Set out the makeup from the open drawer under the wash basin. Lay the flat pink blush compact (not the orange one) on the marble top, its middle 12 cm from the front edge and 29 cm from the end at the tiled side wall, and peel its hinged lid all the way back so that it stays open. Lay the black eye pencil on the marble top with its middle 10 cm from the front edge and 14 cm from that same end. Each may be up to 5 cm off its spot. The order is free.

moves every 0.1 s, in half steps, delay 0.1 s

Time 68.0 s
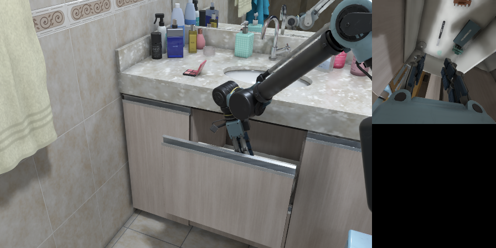C529 R558688517533592482527509596050

R509614493
R507602495
R505586497
R502558498
R500534498
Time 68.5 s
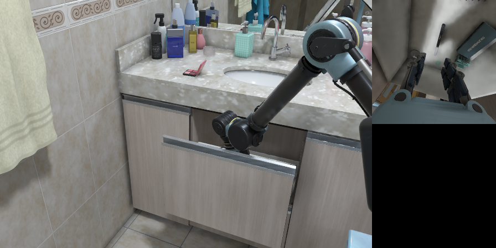C529 R560714516534592482527509596050

hold
R498502500
hold
hold
hold
R502504498500500500493
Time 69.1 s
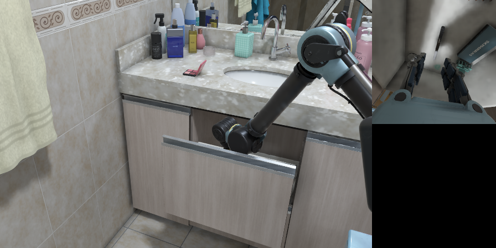C529 R560717516534592482527509596050

R505512497500500500479
R507522495
R509530495500500500496
R511540496
R513546494
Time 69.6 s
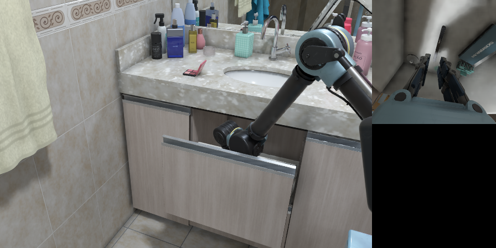C529 R561722515534592481527509596026

R511544494
R509538495
R505528497
R503520496
R502514498
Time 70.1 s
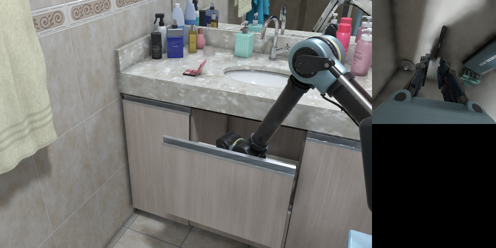C529 R564732514534592481527509596026

R502510498
hold
hold
R498498500502500500474
hold
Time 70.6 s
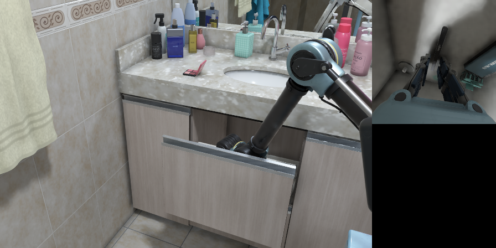C529 R564734514534592481527509596026

hold
hold
hold
R500494498
R500490498
R500484500
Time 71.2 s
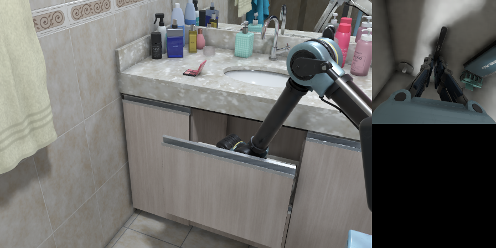C529 R564734514534592482527509596010

R498482500
R498484500
R500488498
hold
R500496498
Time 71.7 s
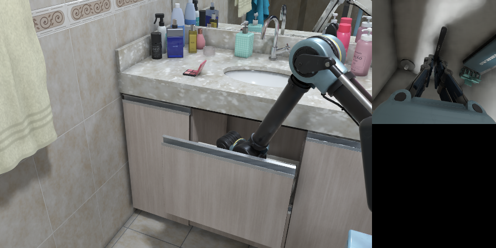C529 R564731514534592482527509596010

hold
hold
R496482501
R492462503
R487430504
R485406508500498500500
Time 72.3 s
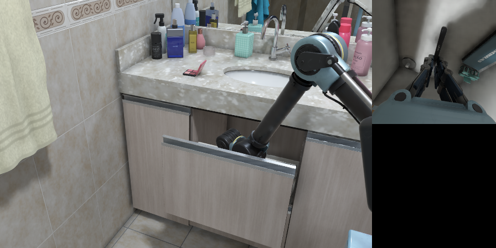C529 R563726515534592482527509596010

R487388506
R490382503
R492378501
R492378503
R487380508500498500500
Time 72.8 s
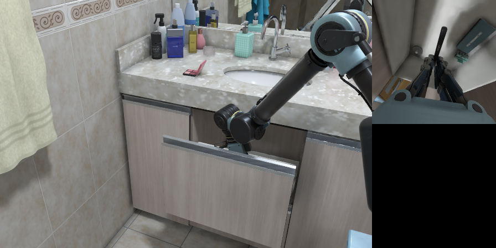C529 R560697516534592482526509596010

R478380511500496500500
R472382514499486506500
R467384515500474512500
R465386519501460518500
R463386519503448523500
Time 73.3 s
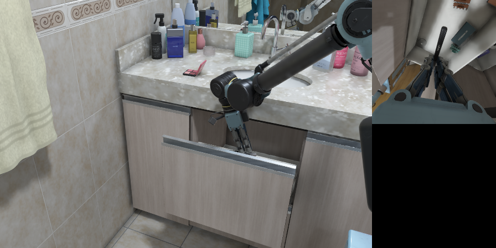C529 R554668520531594486514510599010

R461386519504442525500
R461386519505438523500
R461386520507438521500
R461386520509438522500
R461384520511438520500
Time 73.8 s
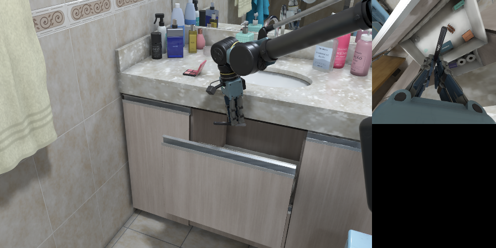C529 R544639525516599501462505592010

R458386524514438518500
R455390530518438517500
R450396535520438515500
R443404544520440513500
R435416555523440509500
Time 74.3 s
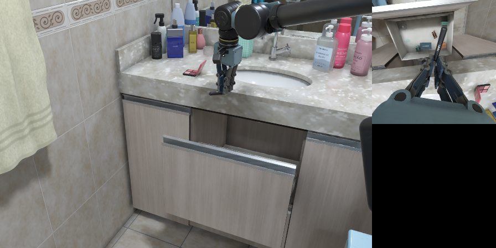C529 R533612532497599517421487560010

R427432568525442508500
R422446575527442508500
R419464585529444506500
R418474589532444505500
R416486593534446503500
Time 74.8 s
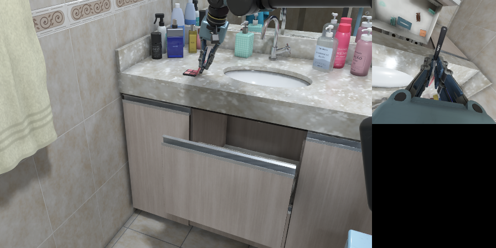C529 R514598551480593531404475511010

R418490593536448501500
R418494593538450500500
R418494593539450498500
R418496593541452496500
R420496593543454496500
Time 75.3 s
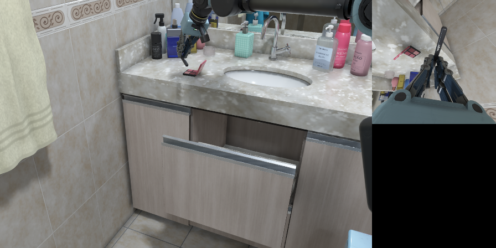C529 R494596574464582545410481462010

R422502594541460496500
R427510596535468495500
R437530596525480496500
R450546594516490498500
R463560584
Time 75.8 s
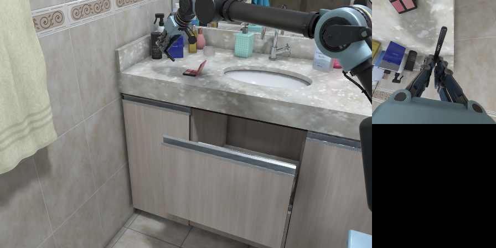C529 R476599598453570554423499436010

R478566568504500501500
R490562543502502500500
R495554521
R497538506
R498530502
